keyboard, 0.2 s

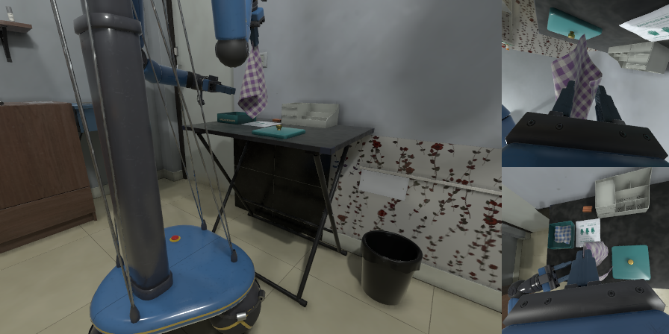R 16 -188 1108, 17 80 58, 85 17 -49, 2. L -92 7 1158, 93 23 -27, 28 0 96, 39. Base. Camera 922, 0 31 95, 100 0 0

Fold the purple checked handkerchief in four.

R> z3 L> d25 r8 s10 q11 l2
